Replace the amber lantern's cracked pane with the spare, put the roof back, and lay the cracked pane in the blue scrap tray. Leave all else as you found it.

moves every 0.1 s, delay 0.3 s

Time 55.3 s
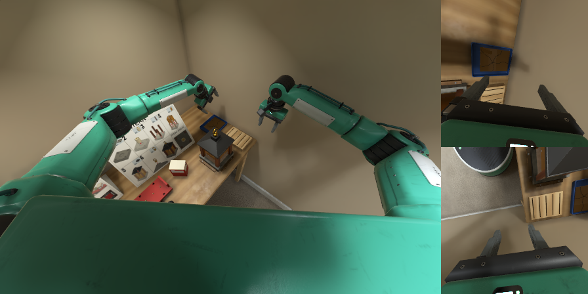C557 R552637368500600499422500563060e621589305 L484647424531587539554450568110e408586331

hold
hold
hold
hold
hold
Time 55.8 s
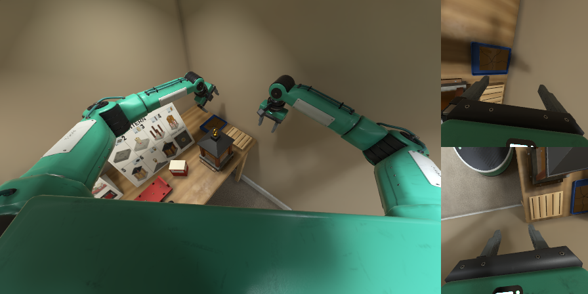C557 R552637368500600499422500563060e621589305 L484647424531587539554450568110e408586331

hold
hold
hold
hold
hold
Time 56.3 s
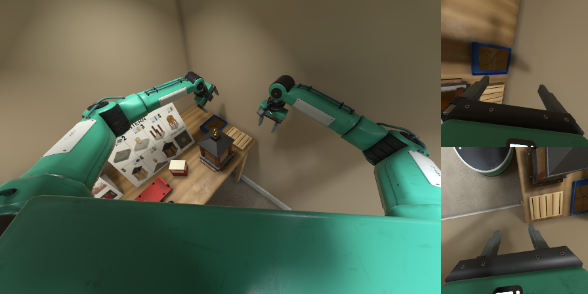C557 R552637368500600499422500563060e621589305 L484647424531587539554450568110e408586331

done
